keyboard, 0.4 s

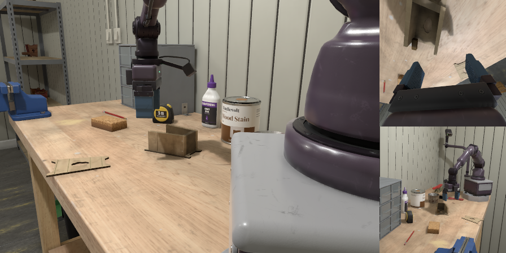R -98 141 680, 0 100 0, -3 0 -100, 91. Camera 258, 0 26 96, 100 -1 0

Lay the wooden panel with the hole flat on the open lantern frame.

> a54 f4 s29 q7 z3
